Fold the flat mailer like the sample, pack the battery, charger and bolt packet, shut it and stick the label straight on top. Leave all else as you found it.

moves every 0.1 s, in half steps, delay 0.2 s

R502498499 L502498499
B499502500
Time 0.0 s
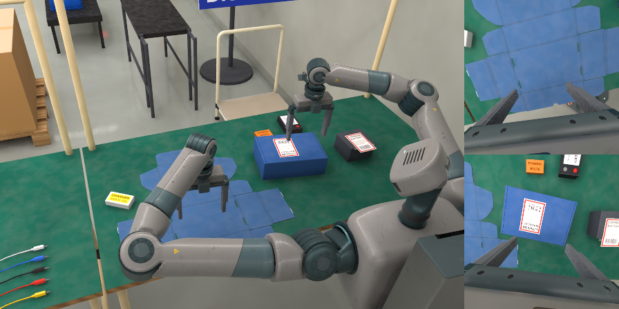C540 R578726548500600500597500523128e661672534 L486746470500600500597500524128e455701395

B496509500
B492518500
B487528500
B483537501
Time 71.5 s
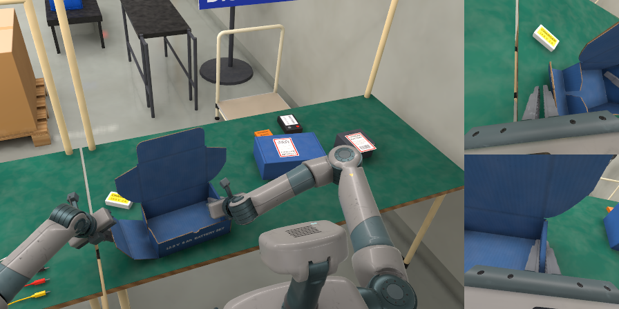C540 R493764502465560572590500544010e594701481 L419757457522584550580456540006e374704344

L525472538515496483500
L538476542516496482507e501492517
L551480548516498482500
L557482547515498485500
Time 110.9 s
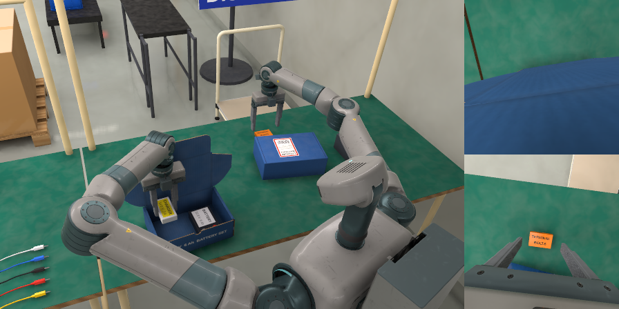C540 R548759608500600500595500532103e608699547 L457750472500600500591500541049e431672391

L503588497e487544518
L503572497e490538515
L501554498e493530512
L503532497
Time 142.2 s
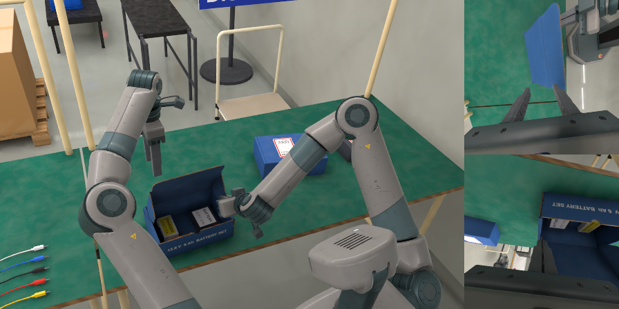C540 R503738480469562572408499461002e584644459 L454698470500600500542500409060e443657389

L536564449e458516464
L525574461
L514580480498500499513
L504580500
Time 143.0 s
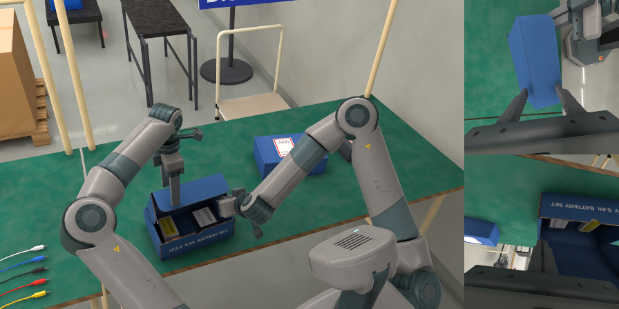C540 R503738480468562572408498461016e584644459 L463719462500600499541499409073e433663384

R508510482
R520528454
R531538446494498506500e491514508
R536532461483496513497
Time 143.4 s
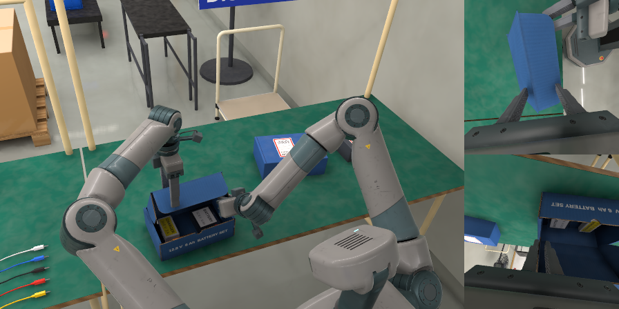C540 R503740478469562572408499461016e583644459 L463719462500600499541499409073e433663384

R541520489474494522496
R543512506466492527500
R533520507470494524488 L501500503502500501500
R514534503479496516500e562548549
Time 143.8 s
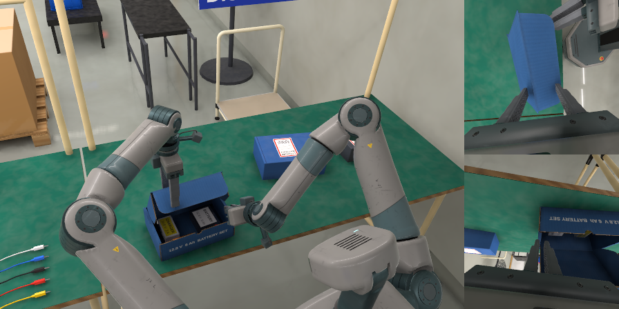C540 R509744474461566564409486460012e593648465 L463719462500600499541499409073e433663384

R499538497e510540531 L500500500
R493530496e491524516
Re490516510
hold
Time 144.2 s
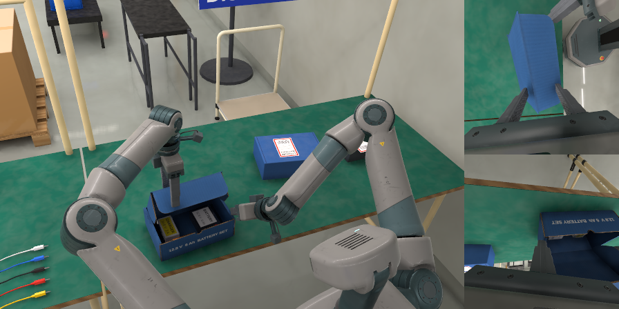C540 R511747474455568558412476460000e600653471 L463719462500600500541500409073e433663384

R499520497497498498500
hold
hold
hold
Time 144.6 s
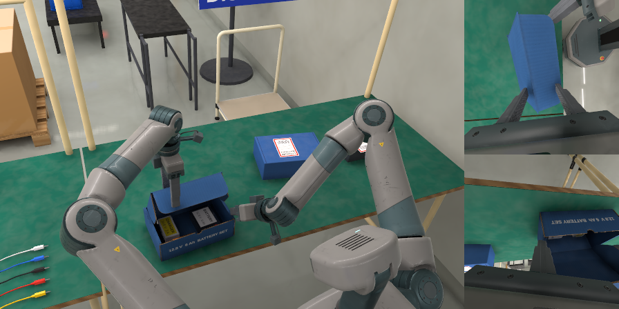C540 R511747474454567559412475460000e600654471 L464719462500600500541500409073e433663384

R498516496 L499524502508498502497
L502546501515496506500e480508479
L503562499522496510497
L505564496524498511500
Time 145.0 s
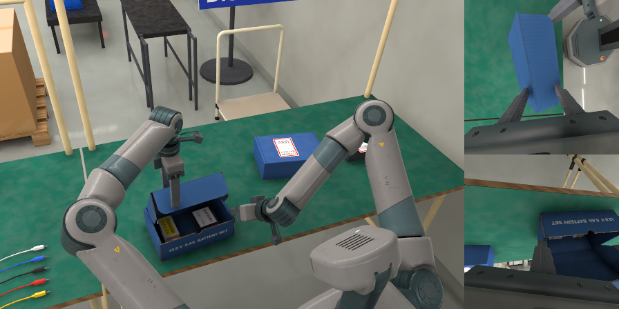C540 R511748474454567558412475460000e601654472 L464722462499600502542502409070e432664383

L505564491525498509500
L505564487525500509500
L504564489523500508500
L501562494518500508500
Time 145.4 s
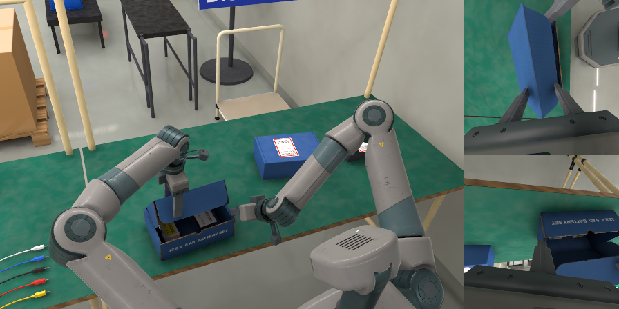C540 R511748474454567558412475460000e600654472 L465731461493599515542517411068e427666378

L499554497513500505500e486518492
L498544499507500504504
L499534497502500501500
L501528494
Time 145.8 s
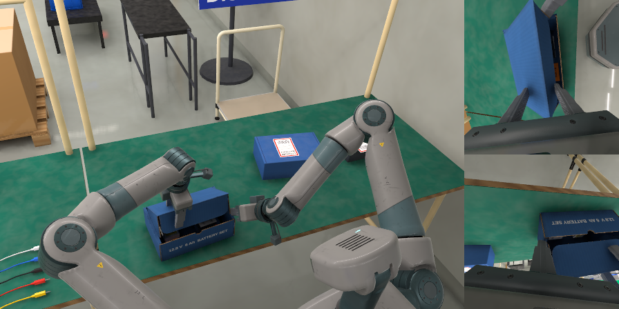C540 R511748474455567558412475460000e600654472 L465739460489596524541526413073e424668375

L503522488
L504516484
L503510486
hold
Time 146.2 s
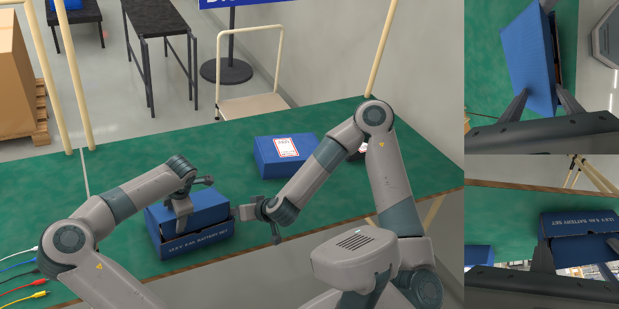C540 R511748474454567558412475460000e600654472 L466742459489596525541527413073e424669375

hold
hold
hold
hold
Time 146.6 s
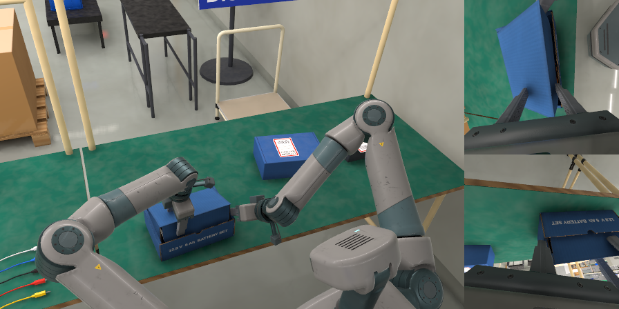C540 R511748474454567558412475460000e601654472 L466743458489596525541527413074e423669374

R506480501495498493500e519474483
R515446506493496484500e543444465
R519426511489496475500e549422447
R518416513487494467500
